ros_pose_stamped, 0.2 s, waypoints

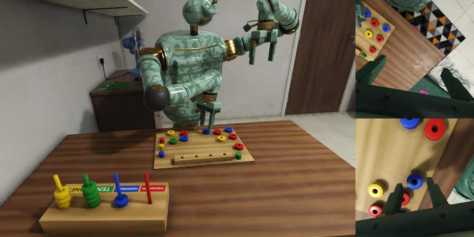R 318 -83 53, 2 -13 -99, -99 -13 0, 45. L 381 167 326, 0 0 -100, 0 100 0, 110. Camera 996 -588 477, -81 42 -42, 48 87 -5
right_pose: {position: {x: 0.3179, y: -0.0830, z: 0.0525}, orientation: {x: 0.749, y: -0.660, z: 0.051, w: 0.042}}
right_gripper: {position: 0.0455}
left_pose: {position: {x: 0.3813, y: 0.1672, z: 0.3261}, orientation: {x: -0.002, y: 1.000, z: 0.002, w: 0.002}}
left_gripper: {position: 0.1100}

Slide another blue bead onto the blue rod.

right_pose: {position: {x: 0.3190, y: -0.0811, z: 0.0345}, orientation: {x: 0.749, y: -0.659, z: 0.051, w: 0.042}}
left_pose: {position: {x: 0.3814, y: 0.1677, z: 0.3260}, orientation: {x: -0.004, y: 1.000, z: 0.002, w: 0.002}}
